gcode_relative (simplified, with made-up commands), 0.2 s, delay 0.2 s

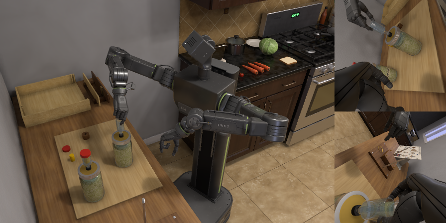R 487 -152 1179, 30 -13 -94, 41 91 0, 20, tips 13 17 104, 12 60 105, 5 38 53, -9 36 47, -18 35 43. L 471 119 1143, 31 11 -95, -33 94 0, 24, tips 13 -14 104, 13 -65 106, 6 -36 62, -8 -34 55, -18 -33 50. Camera 1142 681 2004, -61 -52 -60, -65 76 1

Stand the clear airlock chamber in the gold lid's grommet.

T1 G91 G1 X-0.2 Y-0.1 Z-0.4 A0.0 B0.0 C0.0 S4.2
T2 G91 G1 X0.0 Y0.0 Z0.0 A0.0 B0.0 C0.0 S24.2
